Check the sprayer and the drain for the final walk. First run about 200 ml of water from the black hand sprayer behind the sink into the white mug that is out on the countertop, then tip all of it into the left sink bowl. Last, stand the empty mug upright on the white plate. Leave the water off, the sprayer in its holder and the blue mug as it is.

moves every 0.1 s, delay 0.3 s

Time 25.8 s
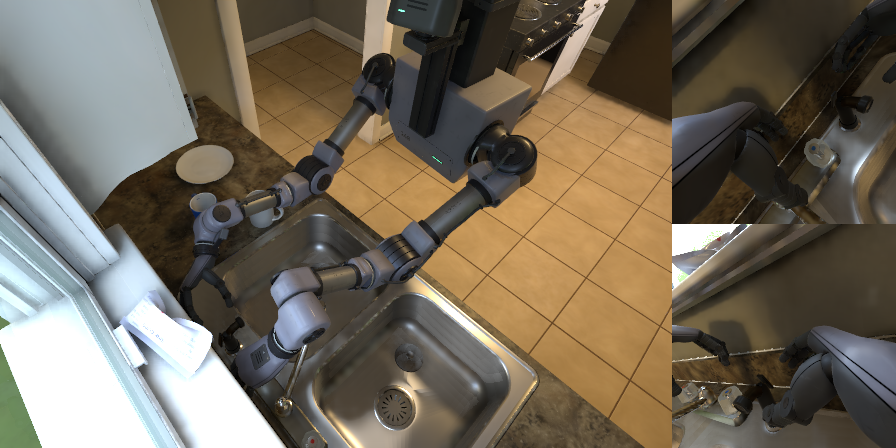C552 R431712347551552431429480432066t515507625i524587626m505587625r486588621l463588609e487696447 L465708312500600500592500539080t515501624i525406625m505406625r485405622l462406607e540691372

R502503497 L497504502t500496500i500504500m500504500r500503500l501503501
R506507492 L493511506500502500500t500495500i500503500m500501500r500505500l501504502
R510511488 L489518509500504500500t500480500i499510501m500505500
R513515485 L486523511500505500500t500499500i500502500m500502500r500501500l500499500
R512514485t500503500i500497500m500496500r500496500l501497500 L487524510500505500500t500499500i500503500m500505500r500503500l500501500
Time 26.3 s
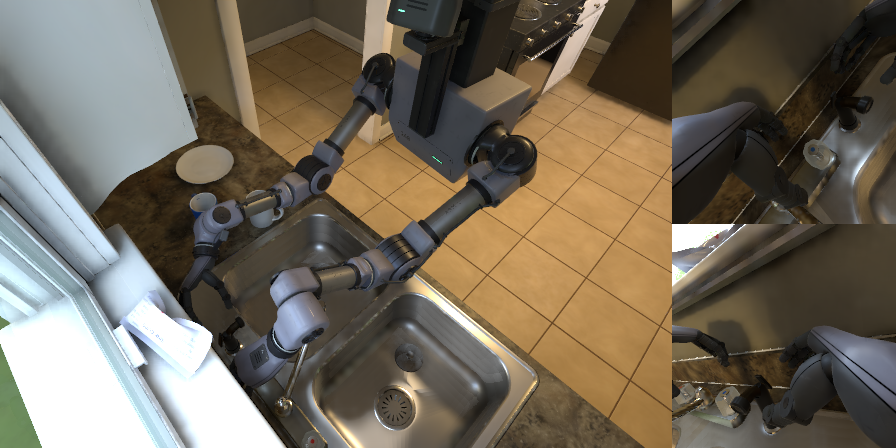C552 R431713346550552431429480433066t515507625i524587626m505587625r486588621l463588609e488696446 L464709313500600500592500539078t515500624i525407625m505406625r485406622l462407608e540691372

R509511487t500504500i500498500m500499500l501496500 L491523507m500504500r500504500l500502500
R507508490t501519499i499491500m500495500 L495520504500502500500
R507507492t500501500i500499500m500498500 L499518501i500501500l500502500
R505505494t500508499i500495499m500496499 L500513500
R502502497t499492500i500502500m500500499
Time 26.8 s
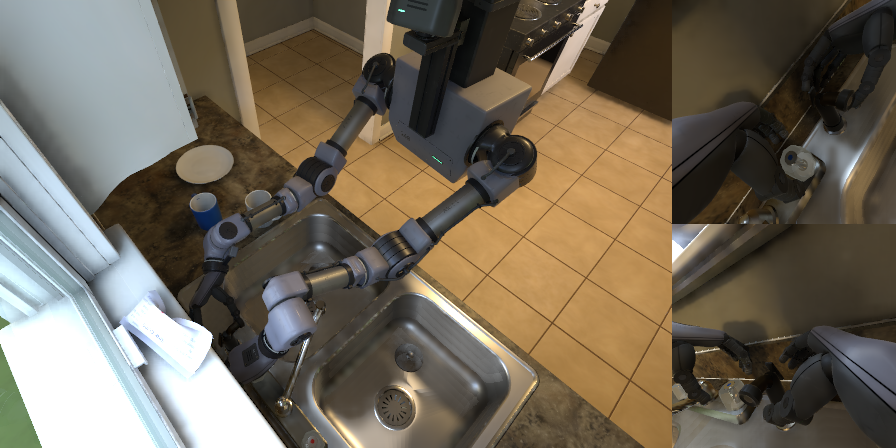C552 R437719339550552431429480433062t515509625i524585626m505585625r486585621l464584610e490693443 L458720318500600500595500532065t515493625i524413625m505412625r486412622l463412609e539692375

R500500499i500502500m500501500
hold
Rt500505500i500495500m500496501r500496500l501497500 Lt500498500i500503500m500504500r500503500l501505500
Rt500505500i500495500m500495500r500495500l501496500 Lt500496500i500505500m500505500r500505500l501506500
Rt500505500i500495500m500495500r500495500l501496500 Lm500505500r500505500l501506500
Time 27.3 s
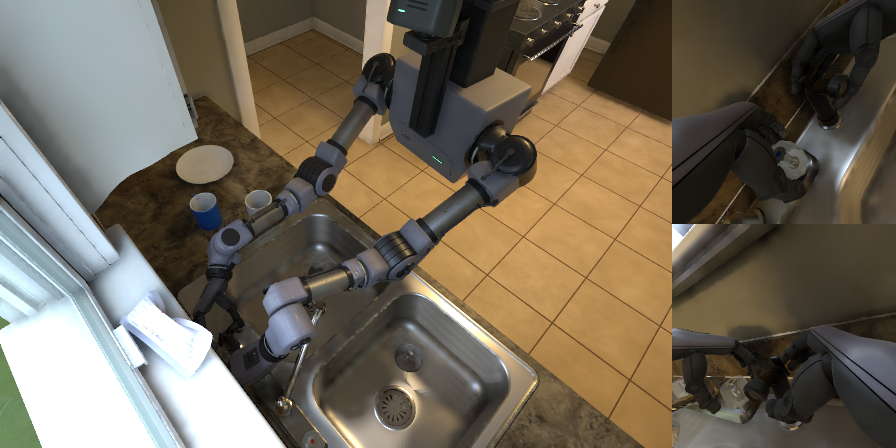C552 R439721336550552431429480433055t515513624i524582625m505583625r486584621l464584610e490692441 L457726318500600500595500531064t515492625i524414625m505414625r486413622l464414609e539693376

Rt500504500i500495500m500495500r500495500l501496500 Lt500496500i500505500m500505500r500505500l501506500
Rt500504500i500495500m500495500r500495500l501496500 Lt500496500i500505500m500505500r500505500l501506500
Ri500495500m500495500r500495500l501496500 Lt500496500i500505500m500505500r500505500l501506500
Rt500504500i499495500m500499500r500495500l501496500 Lt500496500i500505500m500505500r500505500l501506500
Rt500504500i499495500m500501500r500495500l501496500 Lt500496500i500505500m500505500r500505500l501506500
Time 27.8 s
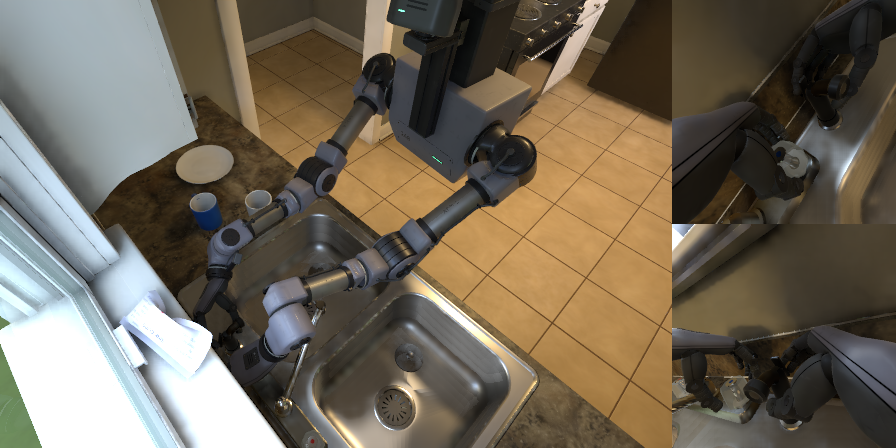C552 R439721336550552431429480433047t515516624i523578626m505578625r486579622l465579610e490692441 L457726318500600500595500531056t515489625i524418625m505419625r486418622l465420609e539693376

Rt500504500i500499500r500495500l501496500 Lt500496500i500505500m500505500r500505500l501505500
Rt500501500i500498500m500499500r500495500l501495500 Lt500495500i500505500m500505500r500505500l501505500
Rt501516496i499490497m500494498l501495500 Lt500500499i500502500m500505500r500505500l501505500
Rt503532489i498480494m500490497 Lt500491498i500504499m500502499r500505500l500501500
Rt505542481i498475491m500487496 Lt502473494i499513497m500506498
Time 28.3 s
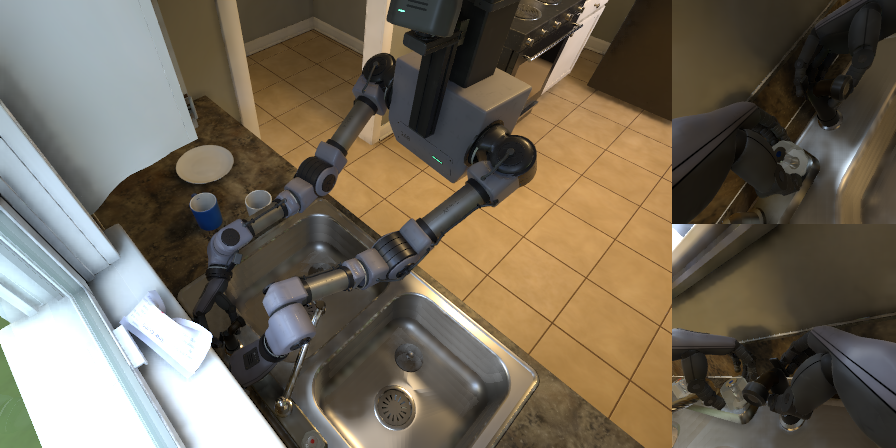C552 R439721336550552431429480433037t515521625i523572626m505576625r487570622l467572610e490692441 L457726318500600500595500531041t515483625i523427625m505427625r487427622l467431609e539693376

Rt505538483m500490497 Lt504458486i498521494m500510496
Rt504536484i498473491m500489497r500497500l500498500 Lt505457483i498523492m500512495
Lt505456483i498526492m500515495r500501500
Lr500502500l500502500
Rt505536483 Lm500516495
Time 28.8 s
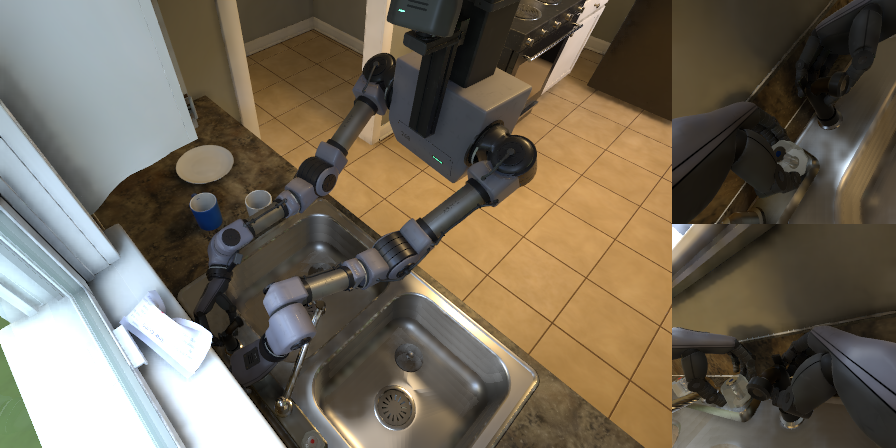C552 R439722336551552431429480433026t515529623i523570625m505570624r487567621l468567610e491692441 L457726318500600500595500531037t515481624i523428625m505428625r487433622l468433609e539693376

Lt505457482
R499494499
R499486499
R499477499
R499471499500500499500
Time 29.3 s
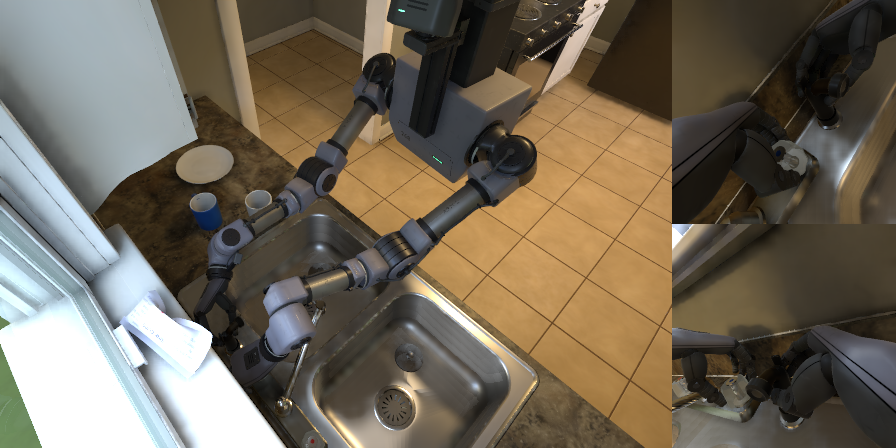C552 R439721336551552431429480433026t515529623i523570625m505570625r488564621l468566610e491692441 L458726318500600500595499531036t515480624i523428626m505428625r488435622l468435609e539693376

R500464500501500498500
R502459503502500497500t506530488i498477492m500491497
R505462509498501498500t507529489i498478493
R509468517490501500500t508533486i498476492m500490497
R512478525485500503500t508537483i498474490m500489496
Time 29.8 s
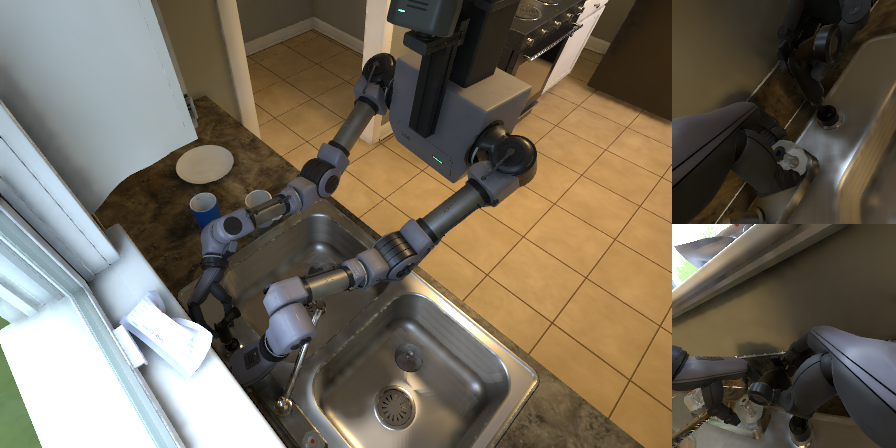C552 R440707336552552432428483432026t512529623i522569625m505570625r488564621l468566610e492692440 L458726318500600500595499531036t515479624i523428626m505428625r488435622l468435609e539694376

R512482530483499506500
R509487533485497508500t508540481i498470489m500486496r500498500l501497500
R505494536489493511500r500497500l501496500
R501499538492490514500
R500501539494490515500
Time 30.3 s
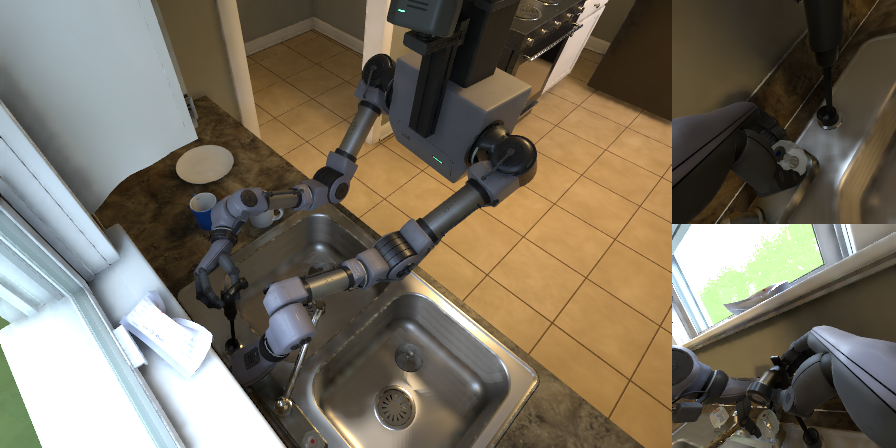C552 R445692348549539422429465438026t513528623i522569625m505570625r488564621l468566610e500706446 L458726318500600500595499531036t515480624i523428626m505428626r488435622l468435609e539694376

R500501539495490515500
R500501539495489515500
R499502540495489516500
R499502539495490516500
R500502539495490515500
